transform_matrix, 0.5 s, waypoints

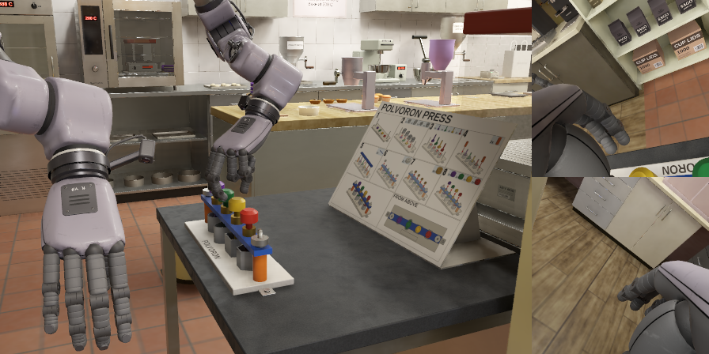R 620 59 124, 0 0 -100, 100 0 0, 96, tips 15 -12 123, 26 105 124, 5 106 125, -16 106 122, -40 102 103. L 291 305 140, 0 -2 -100, -42 91 -2, 43, tips 15 -17 124, 23 -76 125, 5 -76 125, -11 -40 66, -27 -37 59. Base. Camera 1144 37 397, -90 35 -25, 37 93 0
right matrix: 0.001 1.000 0.000 0.620 1.000 -0.001 0.000 0.059 0.000 0.000 -1.000 0.124; gripper: 0.096; thumb: 0.015 -0.012 0.123; index: 0.026 0.105 0.124; middle: 0.005 0.106 0.125; ring: -0.016 0.106 0.122; little: -0.040 0.102 0.103
left matrix: -0.908 -0.420 0.004 0.291 -0.420 0.907 -0.020 0.305 0.005 -0.020 -1.000 0.140; gripper: 0.043; thumb: 0.015 -0.017 0.124; index: 0.023 -0.076 0.125; middle: 0.005 -0.076 0.125; ring: -0.011 -0.040 0.066; little: -0.027 -0.037 0.059
base: 0.000 0.000 0.000

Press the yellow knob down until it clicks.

right matrix: 0.000 1.000 0.000 0.620 1.000 0.000 0.000 0.059 0.000 0.000 -1.000 0.124
left matrix: -0.908 -0.419 0.026 0.300 -0.420 0.906 -0.060 0.286 0.002 -0.066 -0.998 0.140; thumb: 0.015 -0.017 0.125; middle: 0.005 -0.076 0.126; ring: -0.012 -0.040 0.065; little: -0.027 -0.038 0.059
